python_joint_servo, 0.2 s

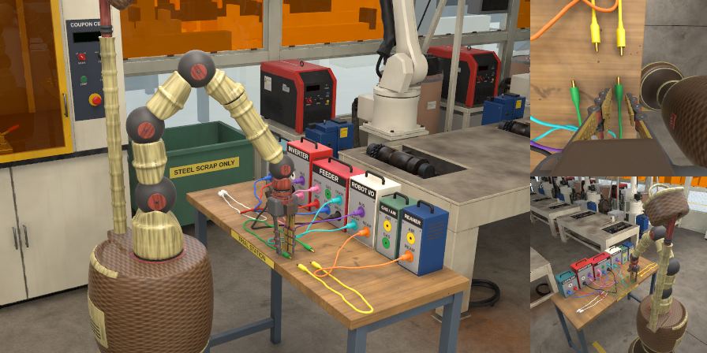R joints 18 -5 38 113 -6 32 74, 418 -144 32, 1 -6 -100, -100 -5 -1, 27. Torso joints 173. Base. Camera -619 -1742 958, 49 81 -34, 86 -51 1
arm.servo_j([0.320, -0.092, 0.667, 1.978, -0.105, 0.553, 1.285])
arm.gripper.move(0.027)
torso.move(0.173)
base.move(0.000, 0.000, 0.000)

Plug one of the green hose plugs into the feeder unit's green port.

arm.servo_j([0.321, -0.077, 0.688, 1.976, -0.113, 0.513, 1.292])
